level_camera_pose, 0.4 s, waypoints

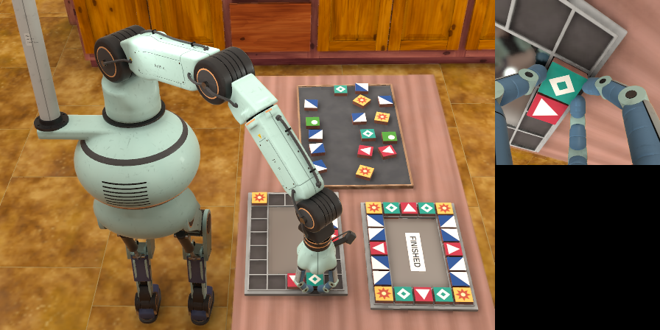R 106 1316 973, 0 100 -2, -3 -2 -100, 32, tips 0 -44 147, 12 8 146, -12 8 146. Base. Camera 2104, -3 69 72, 100 4 0
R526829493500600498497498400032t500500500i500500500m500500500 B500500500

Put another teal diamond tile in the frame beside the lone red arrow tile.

R526829493500600498497498400061t500480499i509505499m491506499
